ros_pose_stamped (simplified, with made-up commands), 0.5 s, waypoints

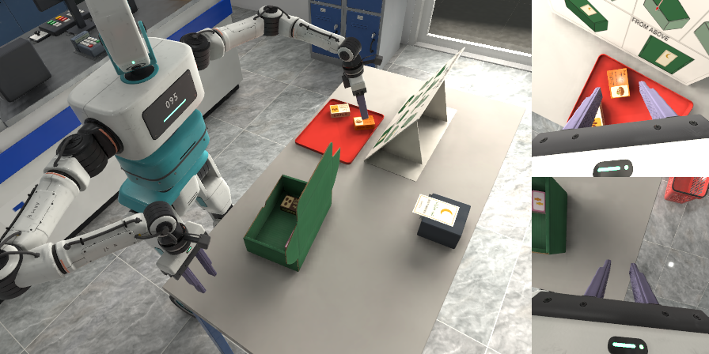R 376 -298 922, 18 0 -98, 0 -100 0, 40. L 509 545 875, 21 11 -97, 49 -87 1, 79. Base. Camera 814 -559 1818, -39 53 -75, 88 47 -12
right_pose: {position: {x: 0.3756, y: -0.2979, z: 0.9219}, orientation: {x: 0.996, y: 0.001, z: 0.089, w: 0.000}}
right_gripper: {position: 0.0400}
left_pose: {position: {x: 0.5087, y: 0.5454, z: 0.8749}, orientation: {x: -0.961, y: -0.250, z: -0.115, w: 0.027}}
left_gripper: {position: 0.0788}
base: {forward: 0.0000, left: 0.0000, turn_left: 0.000}

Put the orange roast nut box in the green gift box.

right_pose: {position: {x: 0.3759, y: -0.2980, z: 0.9216}, orientation: {x: 0.996, y: 0.001, z: 0.088, w: 0.000}}
left_pose: {position: {x: 0.5111, y: 0.5549, z: 0.8699}, orientation: {x: -0.959, y: -0.254, z: -0.119, w: 0.030}}
base: {forward: 0.0002, left: -0.0001, turn_left: 0.000}
